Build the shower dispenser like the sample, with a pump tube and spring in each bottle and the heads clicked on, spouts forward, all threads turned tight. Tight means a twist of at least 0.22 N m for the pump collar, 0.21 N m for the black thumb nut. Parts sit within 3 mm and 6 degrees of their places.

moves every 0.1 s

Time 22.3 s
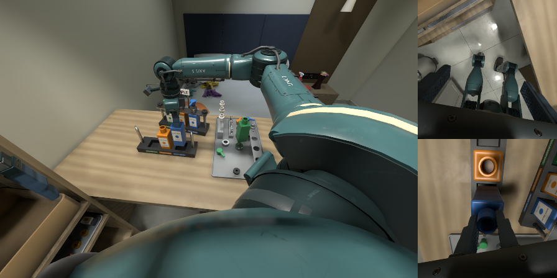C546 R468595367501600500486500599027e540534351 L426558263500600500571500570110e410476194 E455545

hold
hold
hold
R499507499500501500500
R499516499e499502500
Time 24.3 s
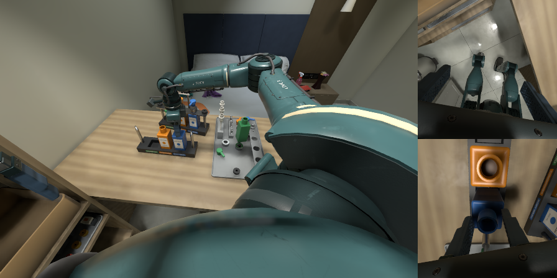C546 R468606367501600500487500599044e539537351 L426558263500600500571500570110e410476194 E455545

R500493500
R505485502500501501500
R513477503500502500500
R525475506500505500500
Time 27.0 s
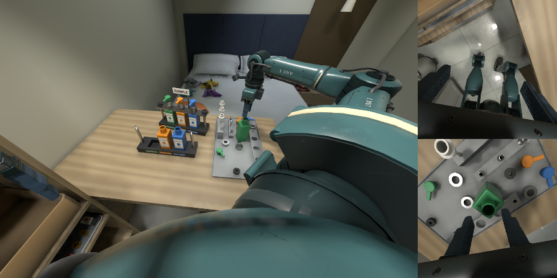C546 R545594384500600500549500587044e593540327 L426558263500600500571500570110e410476194 E455545

hold
hold
R502510500
R503520500
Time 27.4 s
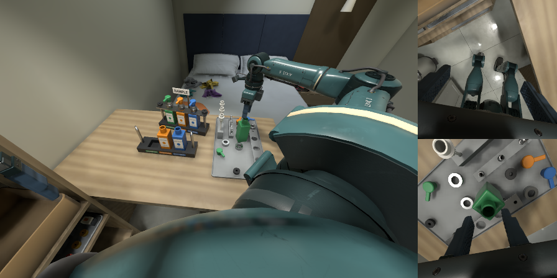C546 R546597384500600500549500587044e593540327 L426558263500600500571500570110e410476194 E455545

R503525500
R502525501
R501520501
R500514500
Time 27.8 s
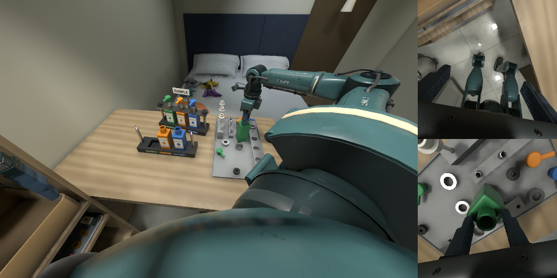C546 R546606384500600500549500587044e593540327 L426558263500600500571500570110e410476194 E455545

hold
R500502500
hold
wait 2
R500500500500500500481
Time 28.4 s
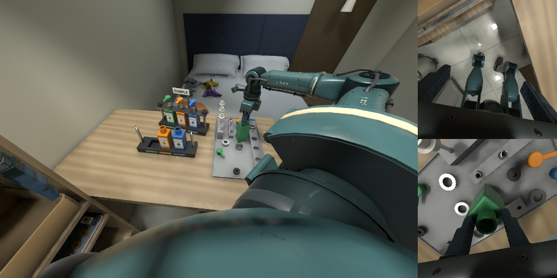C546 R546607384500600500549500587043e592540328 L426558263500600500571500570110e410476194 E455545

hold
hold
hold
R500499500
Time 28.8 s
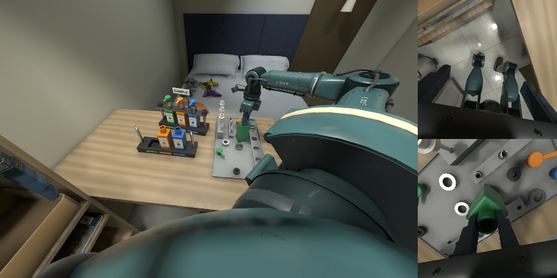C546 R546607384500600500549500587027e592540328 L426558263500600500571500570110e410476194 E455545

R500495500
R500487500500500500497
R500472500
R499458499
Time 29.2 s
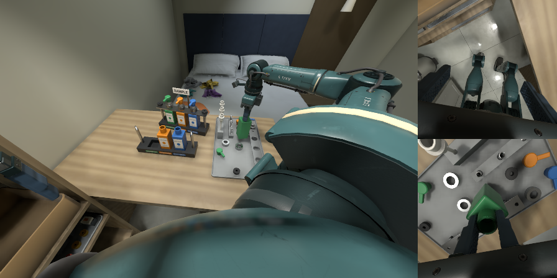C546 R546599384500600500549500587027e593540327 L426558263500600500571500570110e410476194 E455545

R495451496500504501500
R489452493500509500500
R476464486499513500500
R462475479499515500500
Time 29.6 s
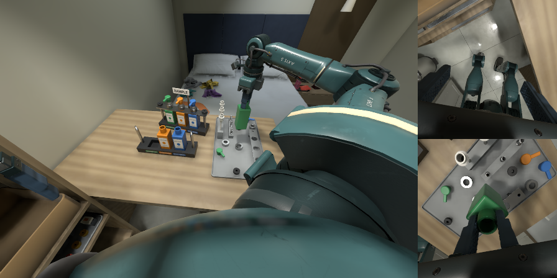C546 R539581380500600500561500579027e592539328 L426558263500600500571500570110e410476194 E455545

R454483476500517500500
R452485476500519500500
R452487479499520500500
R450487481499521500500
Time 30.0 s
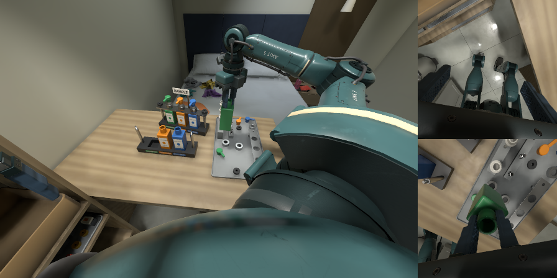C546 R518575371500600500581500559027e584537335 L426558263500600500571500570110e410476194 E455545

R449488483499522500500e466489521
R448488485500523501500
R448489488500524501500
R447491490499525500500
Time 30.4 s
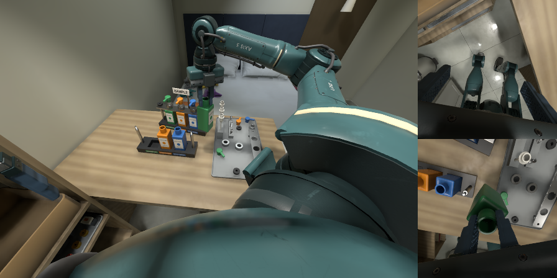C546 R496570365500600500596500529027e568533344 L426558263500600500571500570110e410476195 E455545

R447492493499524500500
R446492495500524500500
R446493498500524501500
R445494501500525501500e449488504
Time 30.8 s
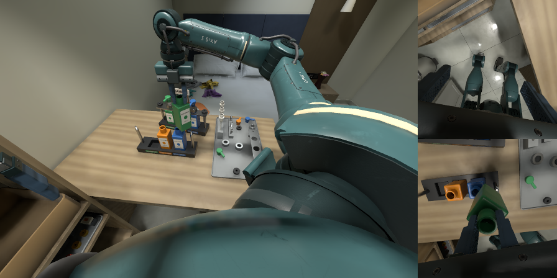C546 R476567364500600500600500498027e547529350 L426558263500600500571500570110e410476195 E455545

R446496504500524500500
R445498506500523500500
R446502508500522500500
R447505510500521501500
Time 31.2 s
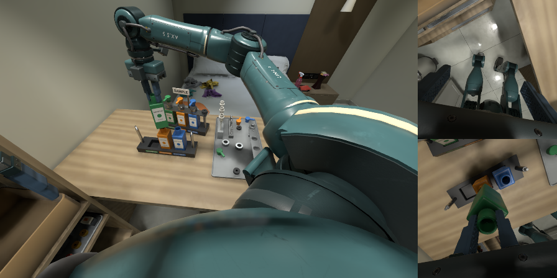C546 R450567367501600500592499461027e523525348 L426558263500600500571500570110e410476194 E455545

R450512512500520501500
R455522513500519500500
R471537510500517500500
R487547506501515500500
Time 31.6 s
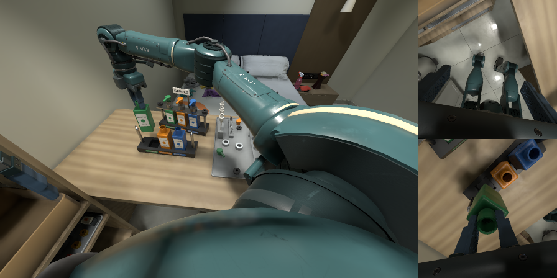C546 R434578371501600500578499438027e502529342 L426558264500600500571500570110e411476195 E455545

R498548504501512501500
R500542501500509501500
R500530500500505500500
R500519500
